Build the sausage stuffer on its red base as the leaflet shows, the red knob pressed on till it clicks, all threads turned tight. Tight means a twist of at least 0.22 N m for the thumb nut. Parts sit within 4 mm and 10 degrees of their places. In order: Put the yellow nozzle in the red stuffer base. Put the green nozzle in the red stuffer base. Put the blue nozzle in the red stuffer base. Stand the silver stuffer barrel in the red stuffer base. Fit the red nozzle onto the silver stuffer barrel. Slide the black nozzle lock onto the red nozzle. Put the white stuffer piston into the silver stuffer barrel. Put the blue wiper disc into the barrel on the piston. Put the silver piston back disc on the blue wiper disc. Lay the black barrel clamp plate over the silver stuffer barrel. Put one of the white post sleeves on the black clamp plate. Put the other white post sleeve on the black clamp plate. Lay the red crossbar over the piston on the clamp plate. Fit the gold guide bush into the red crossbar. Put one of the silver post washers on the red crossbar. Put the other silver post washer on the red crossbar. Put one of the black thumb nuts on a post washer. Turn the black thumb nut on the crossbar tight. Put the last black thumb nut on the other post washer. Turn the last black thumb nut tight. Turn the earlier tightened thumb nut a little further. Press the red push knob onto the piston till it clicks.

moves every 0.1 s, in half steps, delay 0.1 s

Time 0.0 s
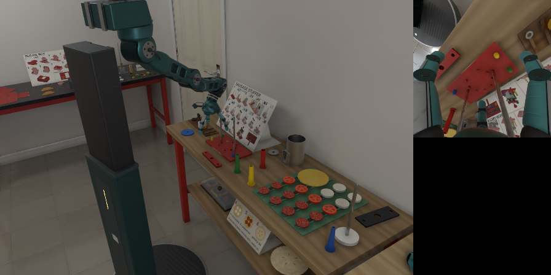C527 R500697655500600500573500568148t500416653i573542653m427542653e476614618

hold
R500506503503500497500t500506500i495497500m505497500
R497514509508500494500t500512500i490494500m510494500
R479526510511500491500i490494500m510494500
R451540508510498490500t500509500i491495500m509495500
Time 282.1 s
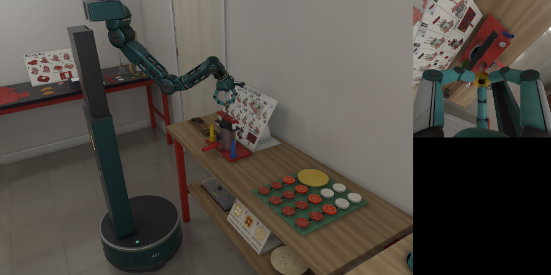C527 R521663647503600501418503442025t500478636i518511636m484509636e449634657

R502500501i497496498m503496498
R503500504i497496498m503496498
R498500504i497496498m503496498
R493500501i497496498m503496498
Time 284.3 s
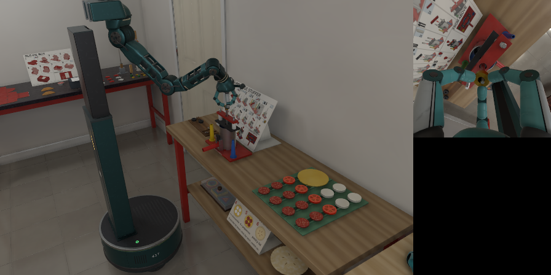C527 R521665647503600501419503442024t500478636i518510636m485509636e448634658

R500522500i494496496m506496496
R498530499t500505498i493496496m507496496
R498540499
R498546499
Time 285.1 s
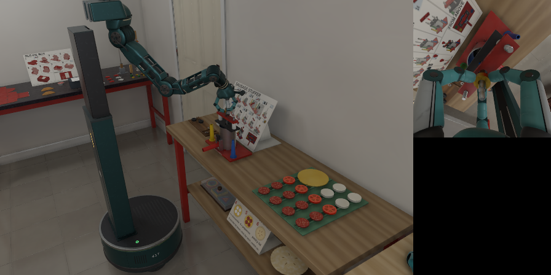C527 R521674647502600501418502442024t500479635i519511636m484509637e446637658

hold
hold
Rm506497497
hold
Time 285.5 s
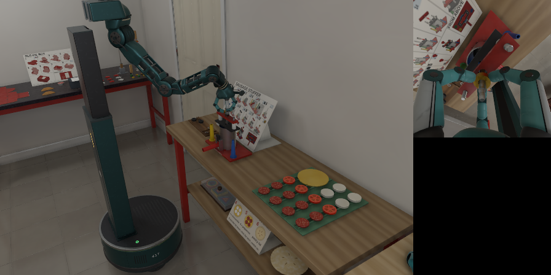C527 R521673647503600501418503442024t500478635i519511637m484509637e446637658

hold
hold
hold
hold
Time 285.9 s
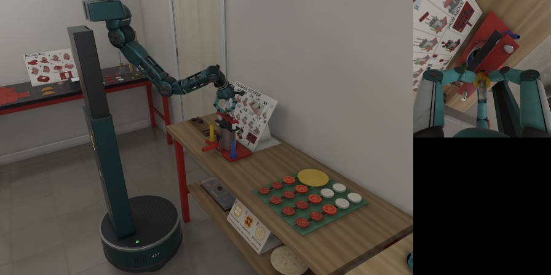C527 R521673647503600501419503442025t500478635i519511637m484509637e446637658

R503502499
R504504497499500497500
R501506498
R500510500
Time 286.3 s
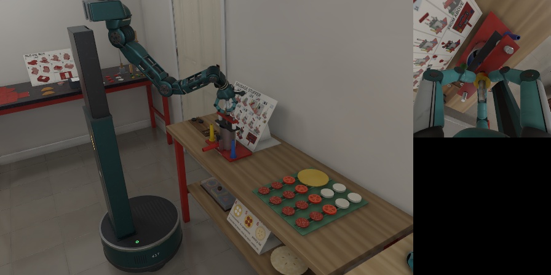C527 R521674646504600501419503442025t500478635i519511637m484509637e446637659

R500510500
R500510500
R501510498
R500510500
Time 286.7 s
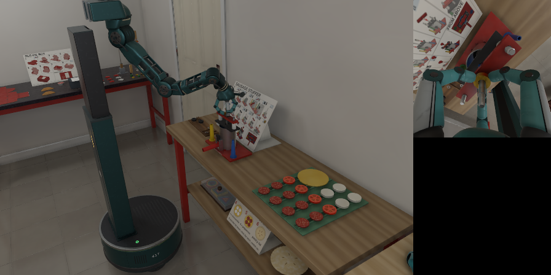C527 R521676646504600501419503442025t500478635i519511637m484509637e445637659

R500506500
hold
hold
Rt500502499i497499499m503499499
Rt500499500i499500500m501500500
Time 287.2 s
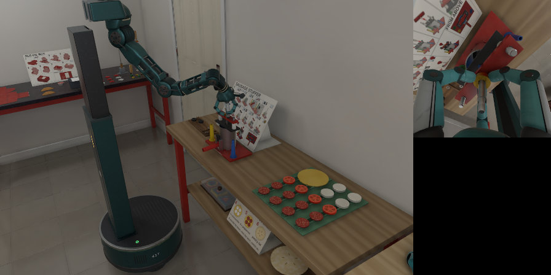C527 R521677646504600501419503442025t500478635i519511637m484509637e445637659

Ri501500500m499500500
Rt500498500i501501500m498501500
Rt500498500i502501499m498501500
Rt500497500i502501499m497502500
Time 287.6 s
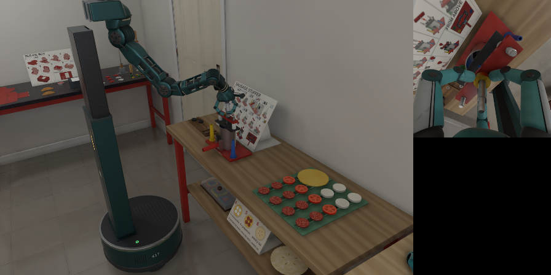C527 R521677646504600500419503442028t500476635i520512637m482510637e445637659

Rt500493500i507504499m490506499
Rt500495501i505503500m489507500
Rm489506499
Rt500499501m496502500
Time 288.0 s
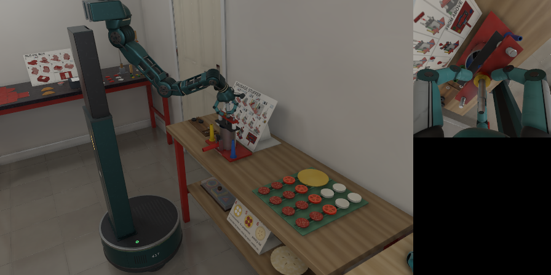C527 R521677646504600500419503442044t500470636i526515636m473516636e445638659

hold
Rm502499501
Rm502499501
Rm502499501
R500490500m502499500
R500474500m502499500
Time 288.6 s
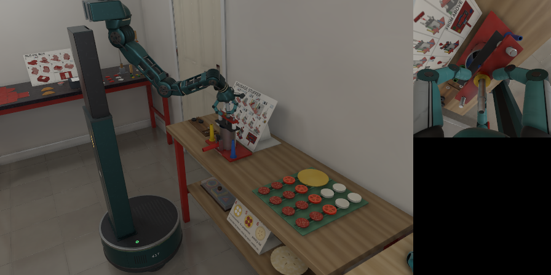C527 R521676646504600501419503442044t500470637i526515636m473515637e445637659

R502456501m501500500
R500440500
R499430502
R497424505
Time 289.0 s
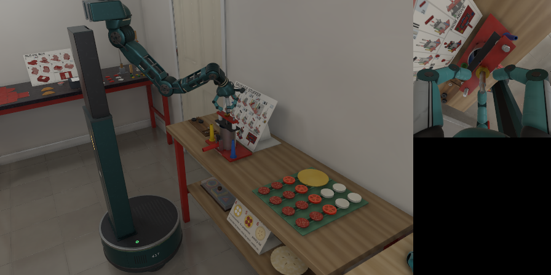C527 R521666646504600500419503442043t500470637i526515636m474515637e448634658

R485436528
R467458562501498503500
R455482585501496503500
R450500593499496502500
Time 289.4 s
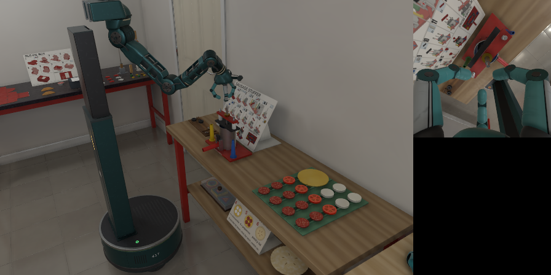C527 R515654658504600501419503441043t500470637i526515636m474515637e448636663

R448518592501496503500
R449532586501496503500
R454550577501494503500
R457566568501494503500
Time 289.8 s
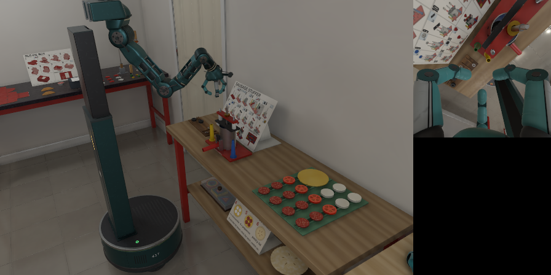C527 R505659675503600500421502439043t500470637i526515636m474515637e438645673

R461578556501494503500
R465590545499494502500
R470596534
R474600527500496500500
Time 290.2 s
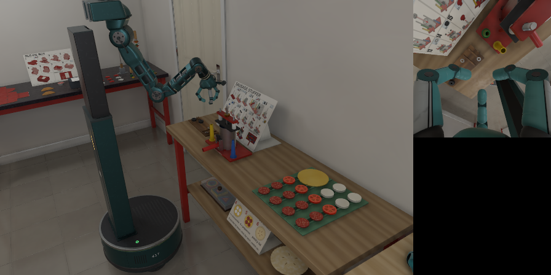C527 R496680688501600500424501435043t500470637i526515636m474515637e424653678

R481602519502494501500
R486604513
R490598510500496500500
R493586505
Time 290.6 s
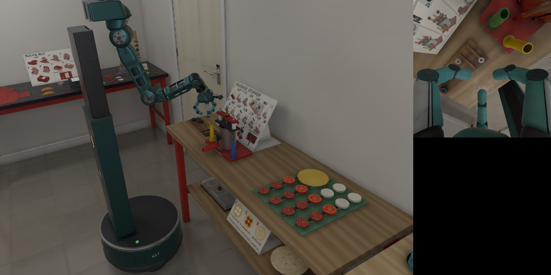C527 R493703691500600500426500433043t500470637i526515636m474515637e415656679

R496566503
R499546502
R500528500
R500516500500498500500
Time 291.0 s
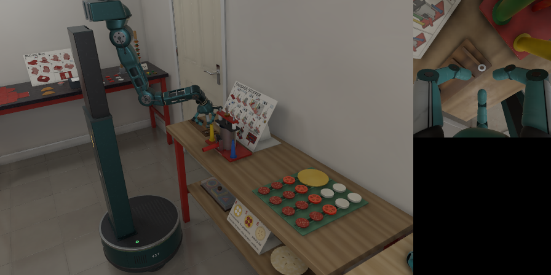C527 R493714692500600500427500432043t500470637i526515636m474515637e414656679

R500508500
hold
hold
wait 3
R500508500t500506500i496497500m504497500
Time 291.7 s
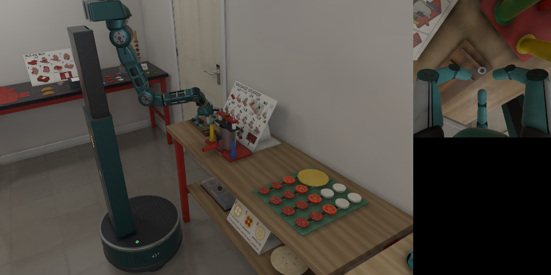C527 R493715692500600500427500432043t500470637i526515636m474515637e414656679

R500514500
R500516500m505497500
R502518501t500503500i496497500m504497500
R502526501t500503500
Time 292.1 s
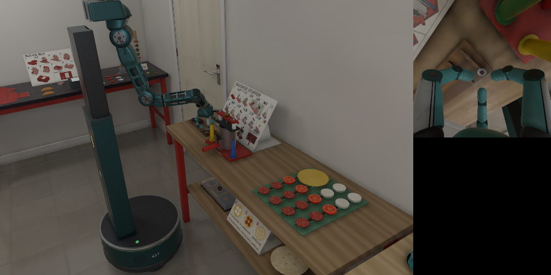C527 R493718692500600500427500432033t500475637i522513636m479512637e414656679

R502530501t500499499i499499499m501499499
R499524502t500501499i496498498m504498498
R500514500t500499500i499500500m501499500
R500508500t500502500i497498499m503498499
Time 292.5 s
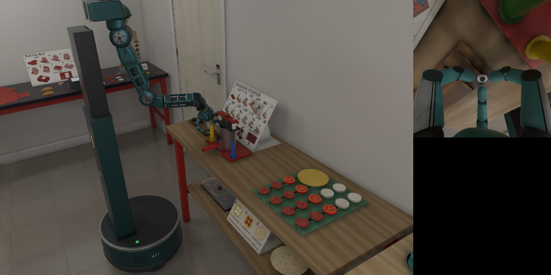C527 R493724692500600500427500432026t500477636i518510635m482510635e415656679

Rt500501501i501500501m499501501
Rt500501501
Rt500501501
Rt500502501i498499501m502499501
Rt500505500i496498500m504498500
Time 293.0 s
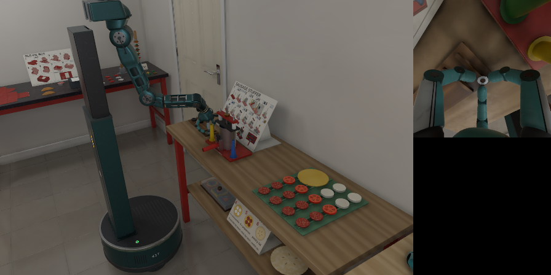C527 R493724692500600500427500432024t500479636i518510637m482510637e415656679

hold
Rt500504500i495497500m505497500
Rt500503500i496498500m504498500
Rt500503501i496498500m504498500
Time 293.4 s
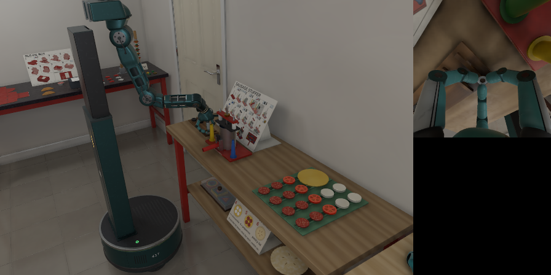C527 R493724692500600500427500432015t500484636i513508637m486508637e415656679

Rt500503501i500500499m500500499
Rt500499500i499499499m502499499
Rt500501498i496498497m505497497
Rt500501498i495497497m505497497
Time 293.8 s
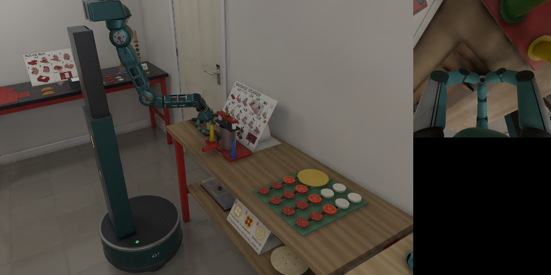C527 R493724692500600500427500432013t500485636i513508636m487508637e415656679

hold
hold
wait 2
R501498498
R501484498
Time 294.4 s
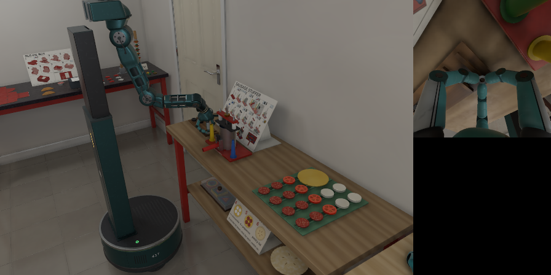C527 R493723692500600500427500432013t500485636i513508636m487507637e415656679

R502464501
R506444506t500501499i497498498m503498498
R510428510
R518414512
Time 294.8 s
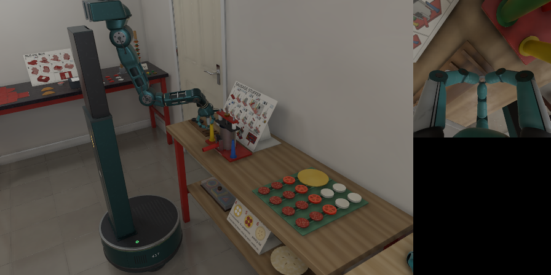C527 R494710693500600500427500432013t500485636i513508636m487507637e415656680

R524404511i496498497m504498497
R524398506500502500500t500502499i495497497
R521398500500504500500m505497497
R516400491501506503500
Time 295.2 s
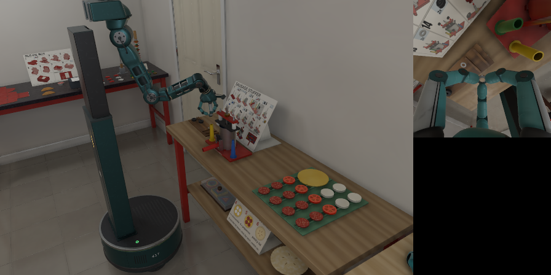C527 R499687694501600500426501433013t500485636i513507636m487507636e423653680

R515402481501506503500
R512408465500506500500
R511414449500508500500
R510430430499508502500
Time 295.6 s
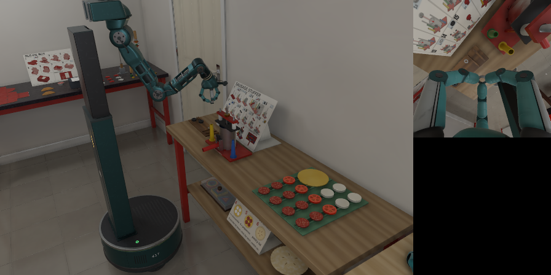C527 R502669687501600500422501437013t500485636i513507636m487507637e433649677

R511448415499508502500
R521472409499506502500t500501499i496497497m504497497
R534494412499506502500i497498498m503498498
R545514433500506500500
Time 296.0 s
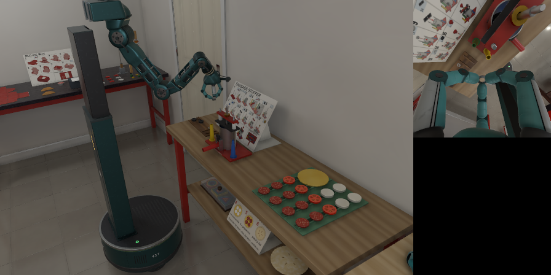C527 R507663666500600500419500442013t500485636i513507636m487507637e440644669

R548528458
R533532481i496497497m504497497
R515530497t500502499
R504520502t500501499
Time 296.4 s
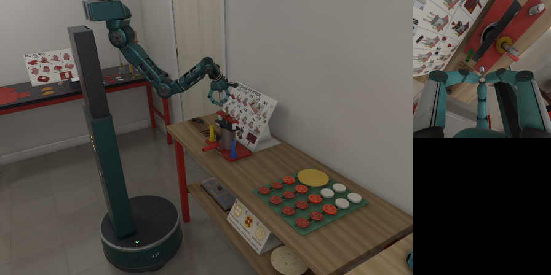C527 R513669662500600500418500442013t500485636i513507636m487507637e442641666

R499512502t500501500i497498498m503498498
R500506500i497498498m503498498
hold
R500502500500502500500
